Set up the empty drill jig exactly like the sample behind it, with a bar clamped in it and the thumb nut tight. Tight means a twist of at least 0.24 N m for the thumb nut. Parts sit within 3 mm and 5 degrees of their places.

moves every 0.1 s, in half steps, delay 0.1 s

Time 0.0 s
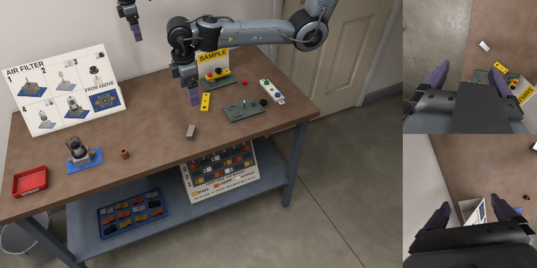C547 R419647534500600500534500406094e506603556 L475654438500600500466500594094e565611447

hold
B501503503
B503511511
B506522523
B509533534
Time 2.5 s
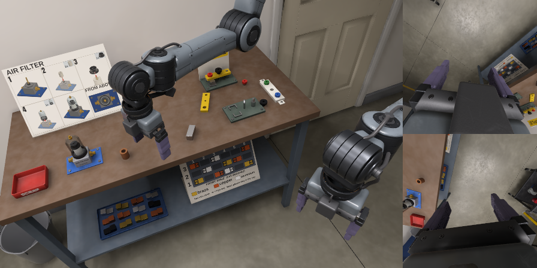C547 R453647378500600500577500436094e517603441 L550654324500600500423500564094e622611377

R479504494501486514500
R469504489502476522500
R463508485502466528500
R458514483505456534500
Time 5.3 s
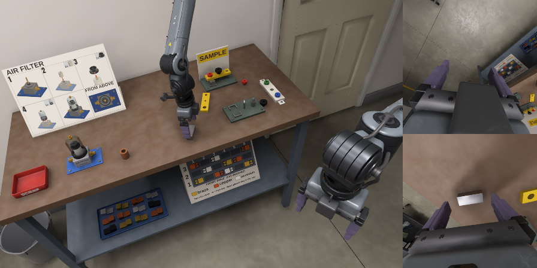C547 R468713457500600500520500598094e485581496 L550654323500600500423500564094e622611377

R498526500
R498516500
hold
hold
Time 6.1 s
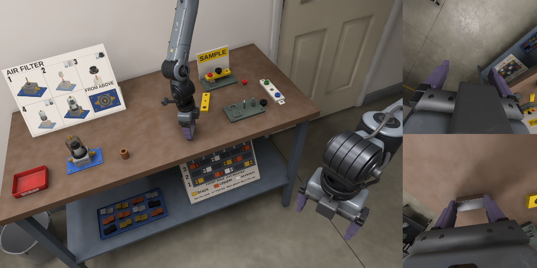C547 R468717457500600500520500598063e486584494 L550654324500600500423500564094e622611377

R500500500500500500490
R500500500500500500490
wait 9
R506482505500498498500
R521466512501494494500
R551464532501482494500
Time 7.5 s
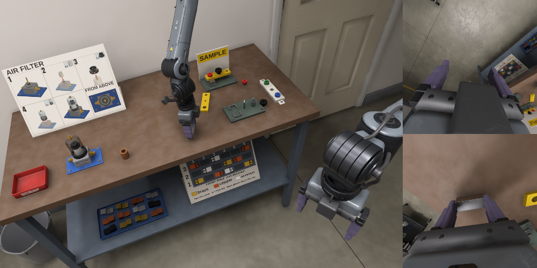C547 R469714458501600501518499598063e486583495 L550654323500600500423500564094e622611377

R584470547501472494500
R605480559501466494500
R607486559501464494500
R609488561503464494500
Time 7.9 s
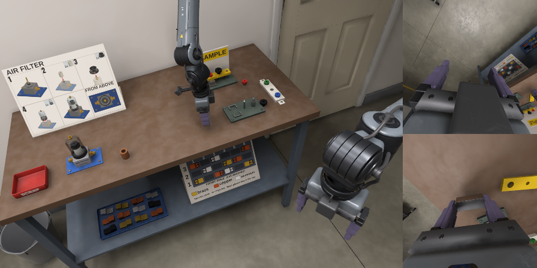C547 R487708469505600503496497600063e484575505 L550654324500600500423500564094e622611377

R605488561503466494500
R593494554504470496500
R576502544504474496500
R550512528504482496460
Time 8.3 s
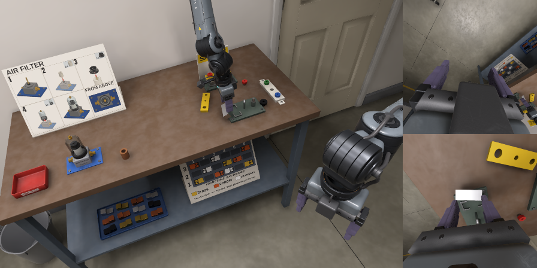C547 R509707482508599507472495596053e486572512 L550654324500600500423500564094e622611377

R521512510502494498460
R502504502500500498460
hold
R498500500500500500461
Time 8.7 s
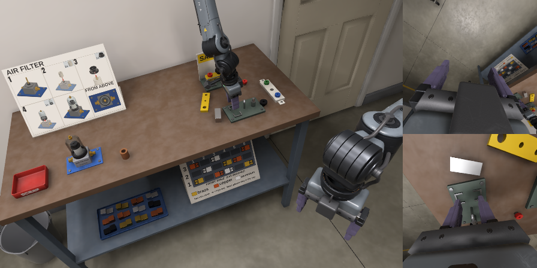C547 R513708484509599509467495594031e488573513 L550654324500600500423500564094e622611377

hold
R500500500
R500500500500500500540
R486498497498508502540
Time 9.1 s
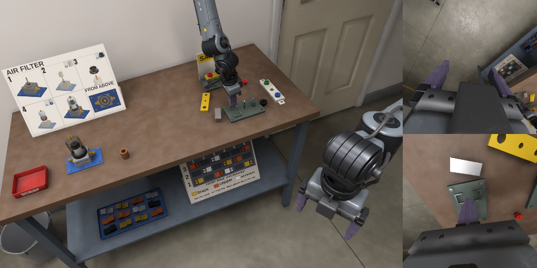C547 R513708484509599509467495594000e488573513 L550654324500600500423500564094e622611377

R463498491495520506540
R441502487495534508540
R426506484495544508540
R439512485495536508540
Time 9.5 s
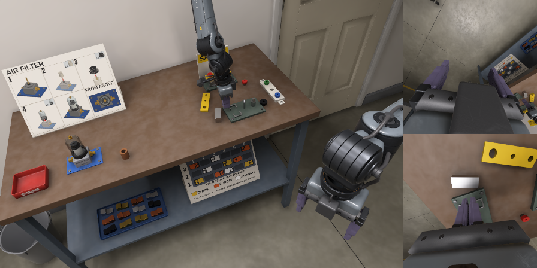C547 R502709481505600503490497599021e487572513 L550654324500600500423500564094e622611377

R461518493495522510540
R486516495497510508540
R496506498498502502534
hold
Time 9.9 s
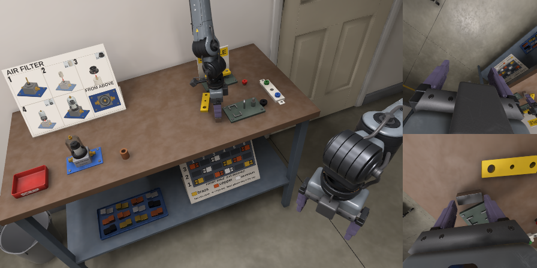C547 R497712480500600500500500600071e488573513 L550654324500600500423500564094e622611377

hold
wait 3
R502500500
hold
hold
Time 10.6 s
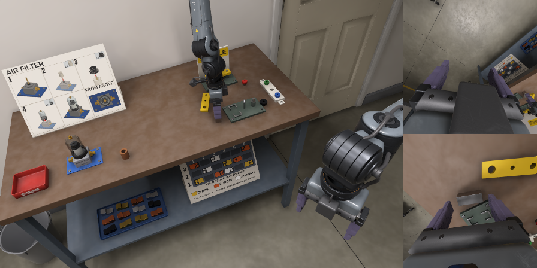C547 R497711480500600500500500600083e488573513 L550654324500600500423500564094e622611377

hold
R498514500
R498526500
R500528498500500502500
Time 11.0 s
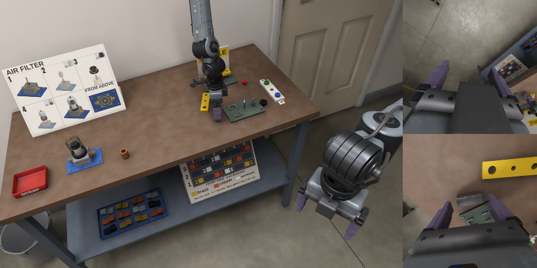C547 R496714480500600500500500600083e488574513 L550654324500600500423500564094e622611377

R500524498
R500514500
R500504500
hold
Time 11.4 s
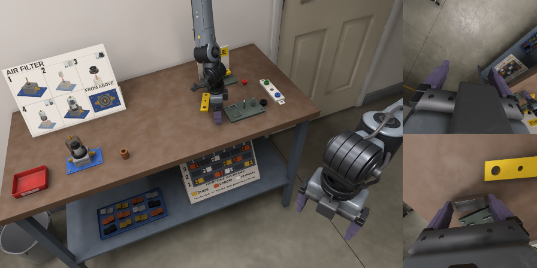C547 R496718480500600500500500600083e490578511 L550654324500600500423500564094e622611377

R502500500500500500460
R500500500500500500460
R500500500500500500460
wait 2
R500500500500500500460
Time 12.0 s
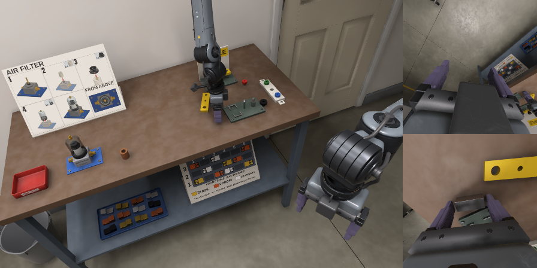C547 R496718480500600500500500600068e490578511 L550654324500600500423500564094e622611377

R500500500500500500490
R500500500500500500490
R500500500500500500490
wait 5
R502482502502500496500
R510464503503496494500
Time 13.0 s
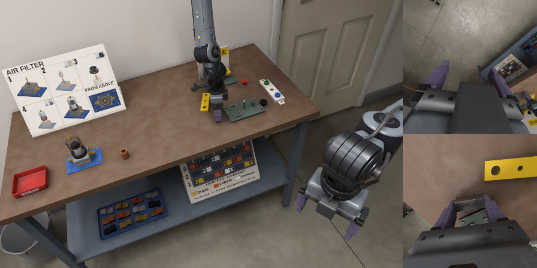C547 R497717480500600500500500600063e490578511 L550654324500600500423500564094e622611377

R533452507503482494500
R563452513503466492500
R576472518505460492500
R570498516505462492500
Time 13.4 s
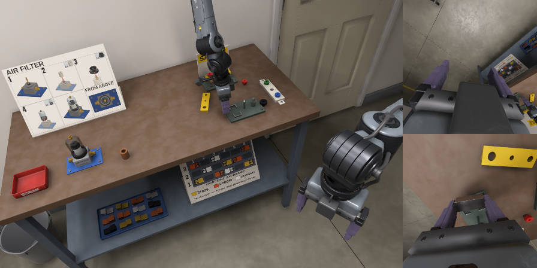C547 R506707482505600504482497598063e487572514 L550654324500600500423500564094e622611377

R547514510505474492500
R525518506505488494500
R506514501
R502508500
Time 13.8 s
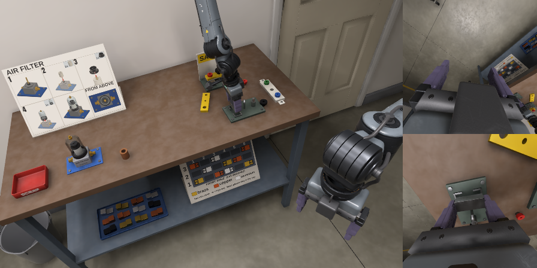C547 R515710484509599509466495594063e489575513 L550654323500600500423500564094e622611377

hold
R498500500
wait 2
R500504500
R498508500498498502500
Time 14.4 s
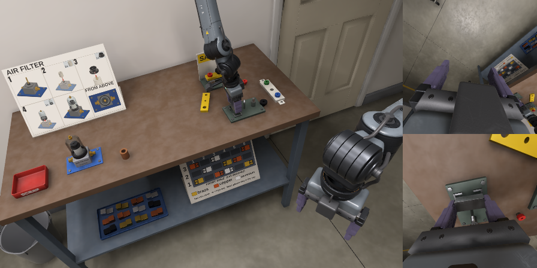C547 R515711484509599509466495594063e489576512 L550654324500600500423500564094e622611377

R500508500
R500504500500500500500
R502502498
R502502496
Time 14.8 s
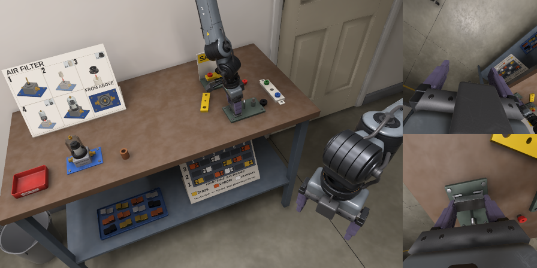C547 R515713484509599509466495594063e490577512 L550654324500600500423500564094e622611377

R502502496496500498500
R500502498492500497500
R496502500492500499500
hold
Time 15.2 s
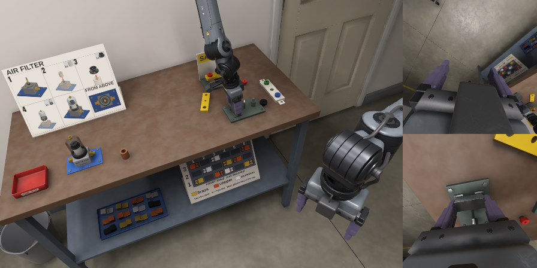C547 R515713484510599505466499594063e490577512 L550654324500600500423500564094e622611377

R498502500495500510500
R500506502494500519500
R500506502495500514500
R502504500497500508500
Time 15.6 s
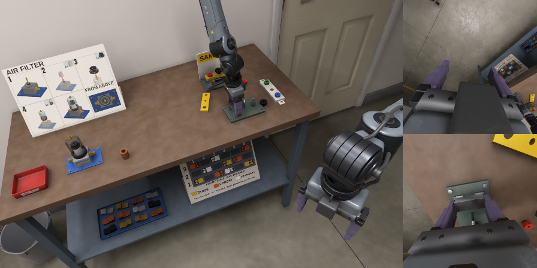C547 R515714484502600501466500594063e491577514 L550654324500600500423500564094e622611377

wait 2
R500500500
hold
R500502502500500500510
hold
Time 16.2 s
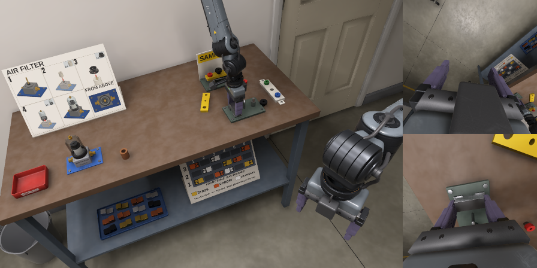C547 R515715484499600500466500594063e492577514 L550654324500600500423500564094e622611377

hold
hold
hold
hold
R500496500
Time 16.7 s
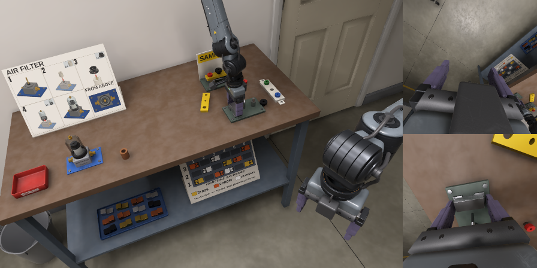C547 R515715484499600500466500594073e492578514 L550654324500600500423500564094e622611377

R498482500500498500500
R490466505500492500481
R468454521500468500500
R443452537500444500500
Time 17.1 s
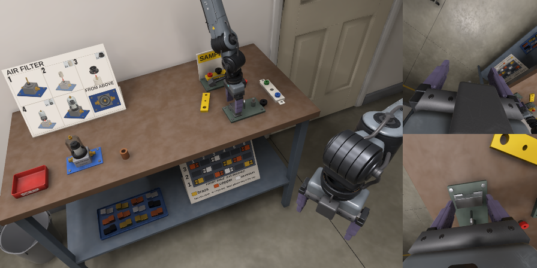C547 R514710485499600500460500592073e491574515 L550654323500600500423500564094e622611377

R426468548500426500500
R418486553500418500500
R418496555500416500500
R420502553500418500500
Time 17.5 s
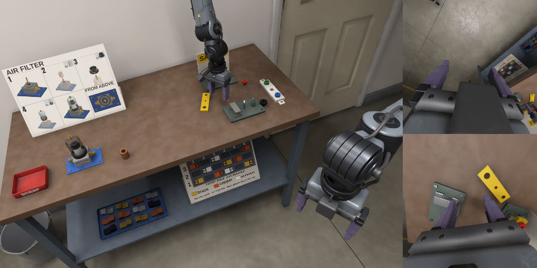C547 R497704496499600499417500556055e485563518 L550654324500600500423500564094e622611377

R433518542500432500500
R451532532502450500500
R475536516502470500500
R491528507
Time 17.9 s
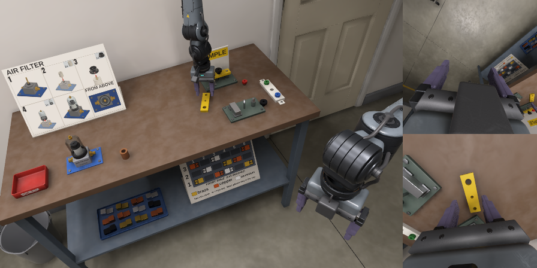C547 R483708504500600500401500512054e484563516 L550654324500600500423500564094e622611377

R498516502
R500504500
hold
hold
R500514502
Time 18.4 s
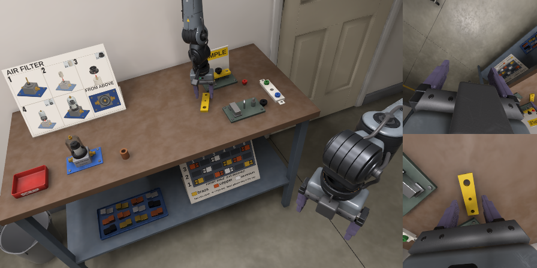C547 R483711504500600500401500510054e485566515 L550654324500600500423500564094e622611377

R498526502
R502534502
R500534502
R500528500
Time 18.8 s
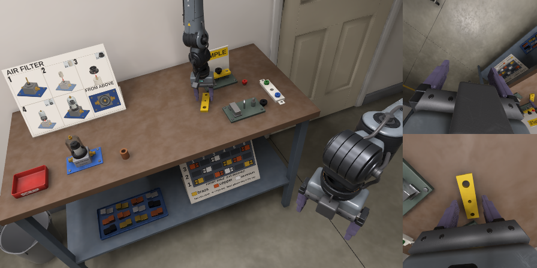C547 R483716505500600500401500510054e486571513 L550654324500600500423500564094e622611377

R500520500
R500512500
R500504500
hold
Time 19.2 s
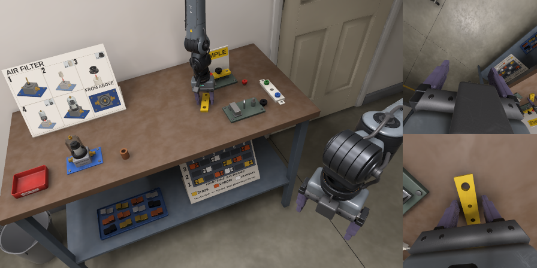C547 R483721505500600500401500510054e488576511 L550654324500600500423500564094e622611377

R498498500500500500460
R500500500500500500460
R500500500500500500460
hold
R500500500500500500460
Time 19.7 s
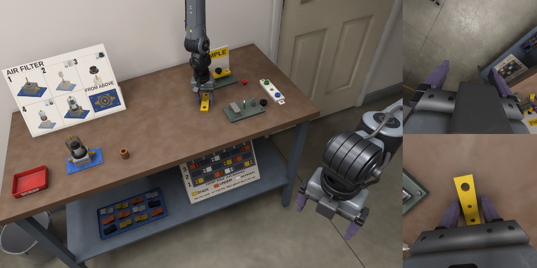C547 R483721505500600500401500510044e488576511 L550654324500600500423500564094e622611377

R500500500500500500466
hold
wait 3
R504484498500504500500
R515466493500512500500
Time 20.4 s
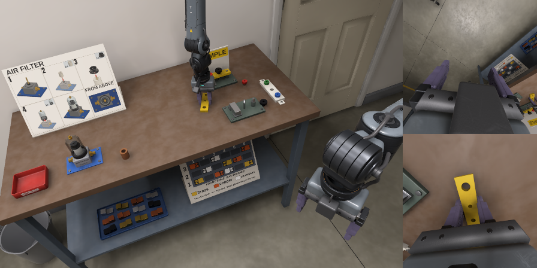C547 R483721505500600500401500510034e488576511 L550654324500600500423500564094e622611377

R541454485500532500500
R570448470498554500500
R589454460498568500500
R595460458500574500500e501486514
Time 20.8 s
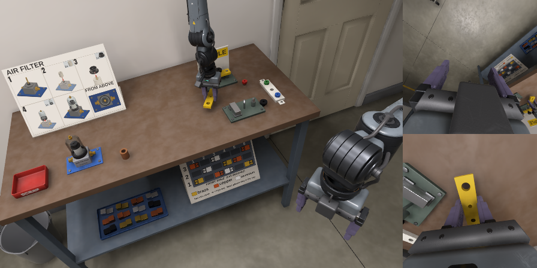C547 R492712501500600500406500534034e487568516 L550654324500600500423500564094e622611377

R599464458500576498500
R595466458500576498500
R585474465500566500500
R570486468500554500500
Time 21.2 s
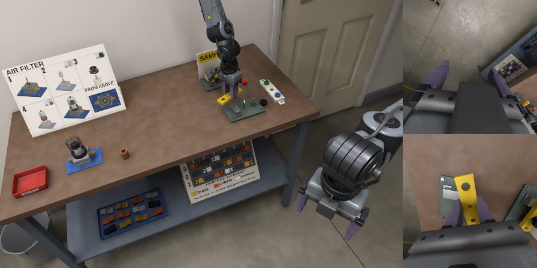C547 R514704492500600500440500580034e488566519 L550654324500600500423500564094e622611377

R547500480500536498500
R523510490498518500500
R508510497500508500500
R504506500
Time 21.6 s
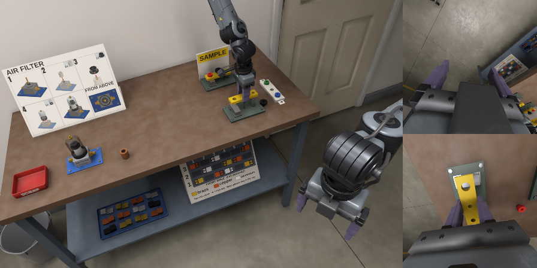C547 R524703487500600500466500594034e491571520 L550654323500600500423500564094e622611377

hold
hold
hold
R498502502
R498506502498500500500
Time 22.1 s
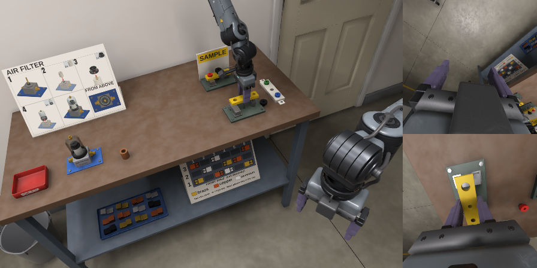C547 R525704487500600500467500594034e491572519 L550654324500600500423500564094e622611377

R500506500
R500506500
R500508500
R500512500
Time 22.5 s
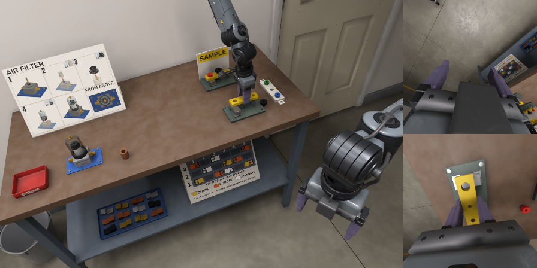C547 R525706487500600499467501594034e492573519 L550654324500600500423500564094e622611377

R500514500
R500514500
R500512500
R500510500
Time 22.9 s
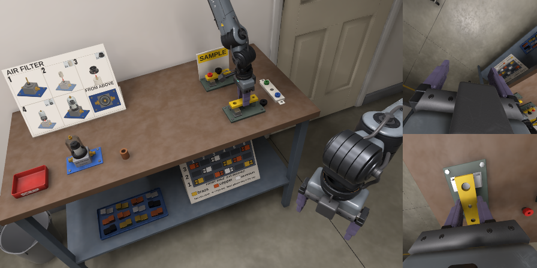C547 R525710487500600499467501594034e493575518 L550654324500600500423500564094e622611377

R500508500
R500506500
hold
hold
